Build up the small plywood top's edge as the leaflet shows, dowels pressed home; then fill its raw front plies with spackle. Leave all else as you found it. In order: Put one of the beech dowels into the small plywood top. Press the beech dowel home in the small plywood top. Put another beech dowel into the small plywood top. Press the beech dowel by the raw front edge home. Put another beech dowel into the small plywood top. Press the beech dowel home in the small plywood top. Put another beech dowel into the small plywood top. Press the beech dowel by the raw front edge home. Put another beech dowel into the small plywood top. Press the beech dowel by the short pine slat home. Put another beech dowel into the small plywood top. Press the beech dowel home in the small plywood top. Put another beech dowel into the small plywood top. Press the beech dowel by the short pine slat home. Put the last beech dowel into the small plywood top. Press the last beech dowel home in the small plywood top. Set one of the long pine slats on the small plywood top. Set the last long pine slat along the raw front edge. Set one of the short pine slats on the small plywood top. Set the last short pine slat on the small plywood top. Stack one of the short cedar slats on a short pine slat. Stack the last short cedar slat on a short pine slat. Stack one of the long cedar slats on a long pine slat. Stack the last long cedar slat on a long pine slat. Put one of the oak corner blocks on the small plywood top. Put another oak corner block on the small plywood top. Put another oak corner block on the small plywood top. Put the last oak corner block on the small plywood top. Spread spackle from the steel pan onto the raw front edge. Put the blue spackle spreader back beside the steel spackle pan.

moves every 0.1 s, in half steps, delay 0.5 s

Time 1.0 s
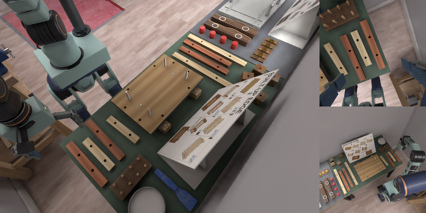C561 R415629295500600500426501433138e396513367

hold
R512504500
R531512498500498500500
R557520494500496500500
R578526490500494500500
R590532490500494500500
R593534491499494498460
R593534491499494498460
R594534490499494498460
R593534491501492497460
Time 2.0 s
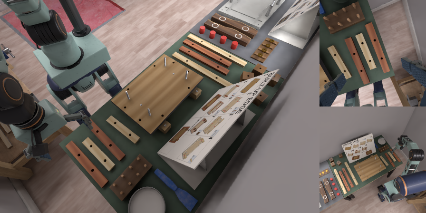C561 R423632294500600500427500432138e398514364

R591536492501492497460
R588540491499494498460
R586546492499494498460
R569546494499494498460
R544542495499496498470
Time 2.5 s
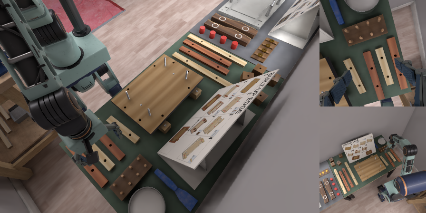C561 R449642291500600501431500428106e410521353

R520528498
hold
hold
hold
R500500500
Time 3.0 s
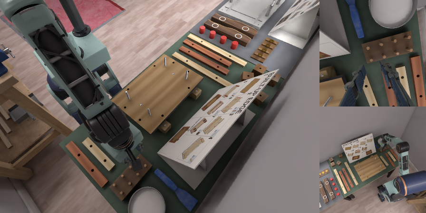C561 R470653290500600501436501424034e423532344

R499502498
R497512495
R495522491
R499528494499498498500
R501528497
R498522501
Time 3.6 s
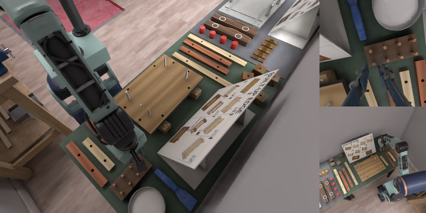C561 R472656289501600501436501423026e425534342

R498514501
hold
hold
R502500499500500500474
hold
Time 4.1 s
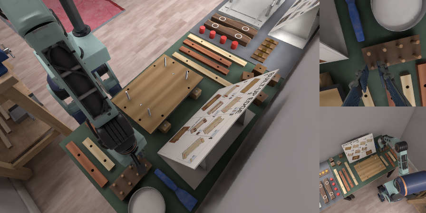C561 R471661288501600500437501423026e426536340

R500500500
hold
hold
hold
hold
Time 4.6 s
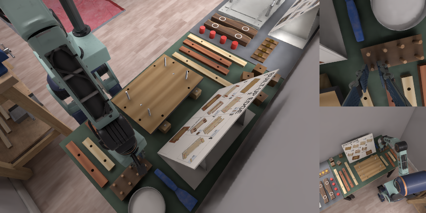C561 R471663288501600500436501423022e427537339

hold
R500476500
R502450503
R513430522500498500500
R529426544499496503500
R544440565499494503500
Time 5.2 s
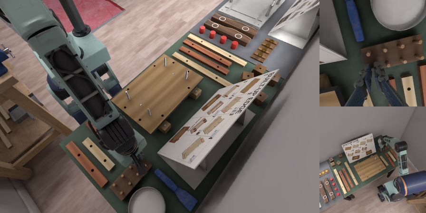C561 R471663288501600500436501423009e427537339

R554460582501494502500
R558480589502494499500
R560488592500494500500
R557492594500494500500
R554494594502492499500
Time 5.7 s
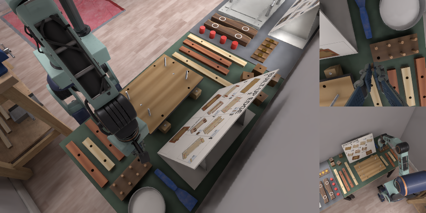C561 R475648295501600499438500422009e424530346

R548496595502492499500
R545496599503494501500
R540494602500494500500
R534494603500494500500
R528494605502494499500
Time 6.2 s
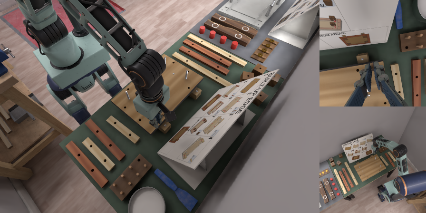C561 R490643319501600499443500418009e428525359

R524494605502494499500
R518494608502494499500
R514496608501494502500
R509496609501494502500
R507496608502494499500
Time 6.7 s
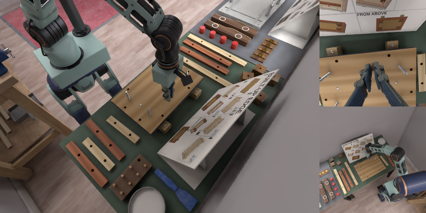C561 R501642347501600500448500415009e431523369

R503496610502494499500
R503498610500494500500
R504506607500494500500
R503516598503494501500
R501530564503496501500
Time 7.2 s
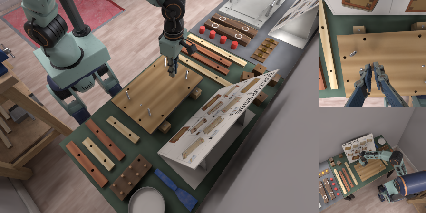C561 R505641376501600500453500412009e432522379

R501540529
R500530504
R502510499
hold
hold
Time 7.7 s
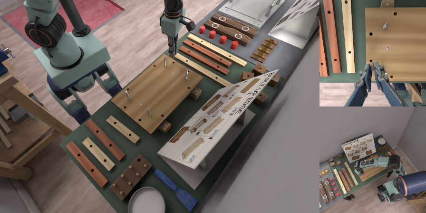C561 R506642404500600500458500409009e434522389

R500504500
R501508502
R501510502
R502508499
R502508499
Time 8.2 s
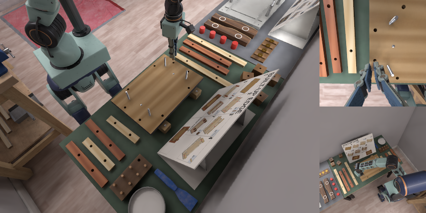C561 R506647405501600501458501409009e438524390

R500508500
R500506500
hold
hold
R500508500
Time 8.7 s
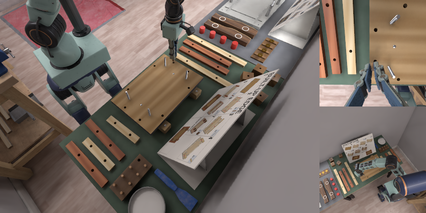C561 R506649406500600501458501409009e439525390

hold
R500510500
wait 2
R500498500
R500488500
R498486501
hold
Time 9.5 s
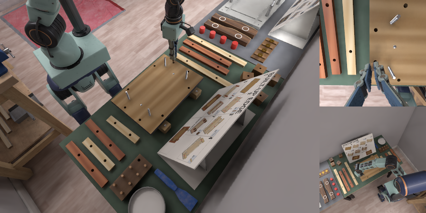C561 R506650406501600501458501409009e439525390

R500500500
hold
hold
R502500499
R503502498
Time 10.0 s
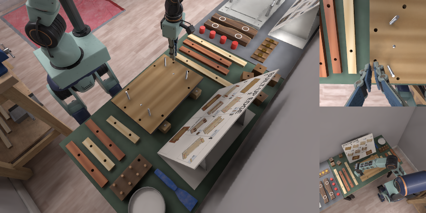C561 R506648406501600501458501409009e438524390

R503506498
R502510499499500498500
R500510500
R498508501
R498506501
hold
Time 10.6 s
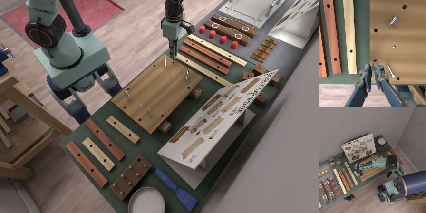C561 R506648406501600501458501409009e438524390

hold
R500508500
R500510500
hold
hold
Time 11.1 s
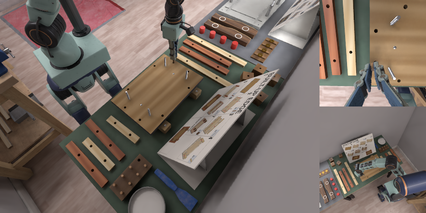C561 R507650405502600500458501409009e439525390

R500498500
R500488500
R500488500
R500494500
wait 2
R499500503
R498502504
R499506503
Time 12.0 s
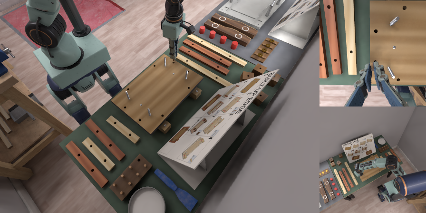C561 R506648405501600500458501409009e438524390

R500508500501500502500
R500510500
R500508500
R500506500
hold
hold
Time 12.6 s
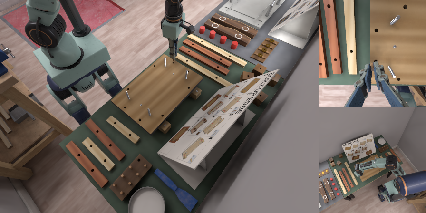C561 R506649406501600500458501409009e438524390

R500506500
R500508500
hold
hold
R500498500
R500488500
R500486500
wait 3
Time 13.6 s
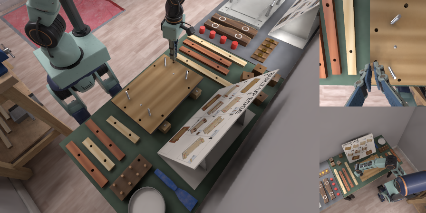C561 R506650406501600501458501409009e439525390

R499502498
R498502497
hold
R499500498
R500504500
R500508500
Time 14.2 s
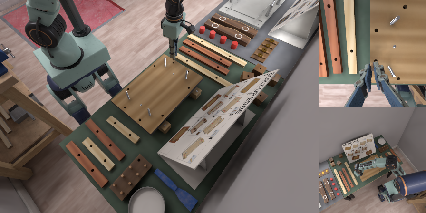C561 R506648406500600501458501409009e438524390

R500510500
R500510500
hold
hold
R500506500
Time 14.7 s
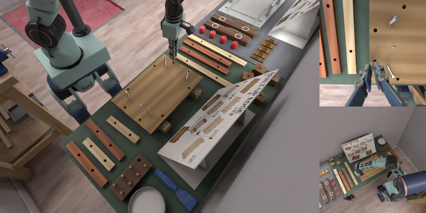C561 R506649405500600501458501409009e438524390

R500508500
hold
hold
R500498500
R500488500
R500486500
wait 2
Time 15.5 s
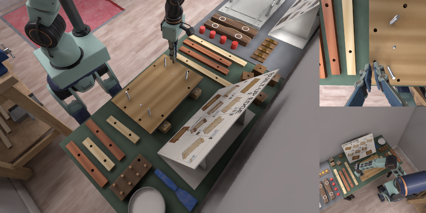C561 R506650405501600501458501409009e439525390

hold
R499502503499500503500
hold
R499502503
hold
R500504500
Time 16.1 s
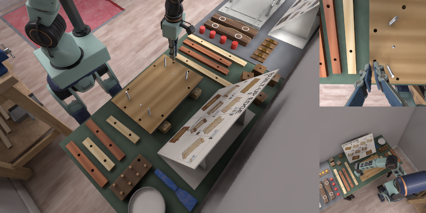C561 R506648405500600501458501409009e438524390

R500508500
R500510500
R500510500
hold
hold
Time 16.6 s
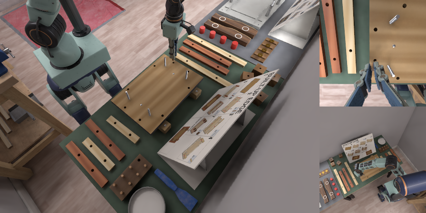C561 R506648406499600500458500409009e439525390

R500506500
R500508500
hold
R500510500
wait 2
R500498500
R500488500
R500486500
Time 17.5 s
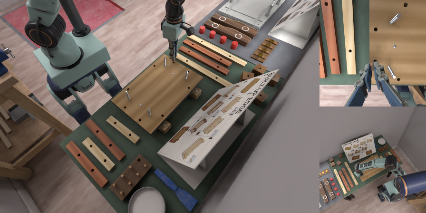C561 R506650406500600500458500409009e440525390

hold
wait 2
R503502501
R506502499
hold
hold
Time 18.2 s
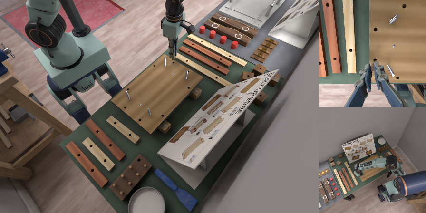C561 R506648406499600501458500409009e439525390

R500504500
R501508502
R500510500
R500510500
R500506500502500499500
hold
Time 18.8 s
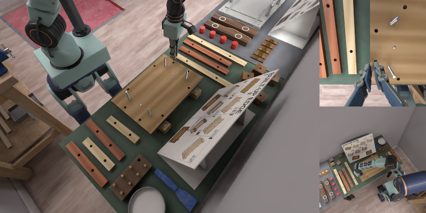C561 R507648406499600500458500409009e439525390

hold
R500506500
R500508500
hold
hold
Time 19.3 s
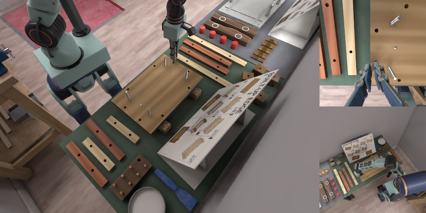C561 R507650406500600501458501409009e440526390

R500498500
R500488500
R500486500
hold
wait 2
R499502498
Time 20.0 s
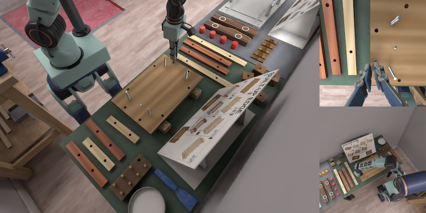C561 R507650406500600501458501409009e440525390

R498502497
R498502497
hold
R499504498
R500508500
R500510500
